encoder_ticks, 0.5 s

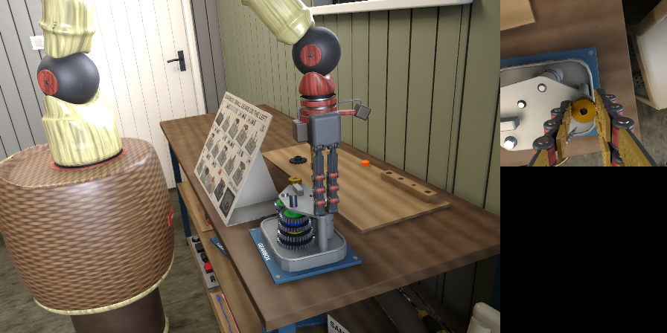R joints 24 18 34 88 0 39 149, 555 -230 147, 0 0 -100, 13 -99 0, 27. Torso joints 252. Base. Camera 428 -911 494, -1 93 -36, 99 -3 -10
2318,2254,2438,3050,2048,2493,3741,27,252,0,0,2048

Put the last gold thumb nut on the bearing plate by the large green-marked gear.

2318,2255,2440,3051,2048,2490,3872,42,252,0,0,2048
